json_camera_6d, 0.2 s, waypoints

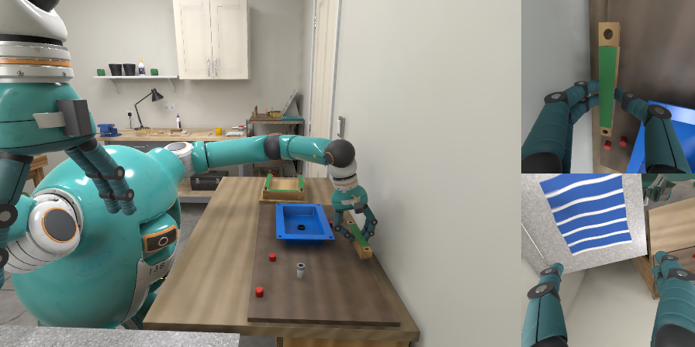R -198 59 291, 1 95 30, 25 -29 92, 126, tips 0 -75 146, 12 74 147, -12 74 147. L 259 167 755, 28 92 28, -96 26 12, 15, tips 0 16 144, 12 -16 146, -12 -16 146. Base. Camera 454, 0 -95 -30
{"right": {"position": [-0.198, 0.059, 0.291], "rotation": [-0.968, -0.070, 0.239, 0.249, -0.293, 0.923], "gripper": 0.126, "thumb": [0.000, -0.075, 0.146], "index": [0.012, 0.074, 0.147], "middle": [-0.012, 0.074, 0.147]}, "left": {"position": [0.259, 0.167, 0.755], "rotation": [-0.036, 0.298, -0.954, -0.960, 0.255, 0.116], "gripper": 0.015, "thumb": [0.000, 0.016, 0.144], "index": [0.012, -0.016, 0.146], "middle": [-0.012, -0.016, 0.146]}, "base": [0.000, 0.000, 0.000]}

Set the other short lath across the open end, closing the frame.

{"right": {"position": [-0.198, 0.059, 0.291], "rotation": [-0.968, -0.070, 0.240, 0.250, -0.293, 0.923], "gripper": 0.126, "thumb": [0.000, -0.075, 0.146], "index": [0.012, 0.074, 0.147], "middle": [-0.012, 0.074, 0.147]}, "left": {"position": [0.254, 0.123, 0.761], "rotation": [0.008, 0.287, -0.958, -0.976, 0.212, 0.055], "gripper": 0.000, "thumb": [0.000, -0.004, 0.134], "index": [0.012, -0.001, 0.139], "middle": [-0.012, 0.001, 0.139]}, "base": [0.000, 0.000, 0.000]}
